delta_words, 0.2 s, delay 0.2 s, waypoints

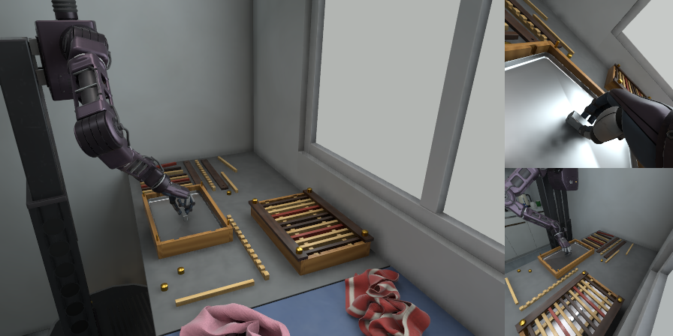R -235 569 1012, 5 100 0, 93 -5 36, 9, tips 13 31 104, 21 53 106, 5 54 105, -8 34 50, -17 32 46. Base. Camera 614, 0 38 92, 100 1 0

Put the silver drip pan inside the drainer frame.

R down 8 tipaway 0 close 9t501514494i499493498m500495498r500500500l500500500 B500500500
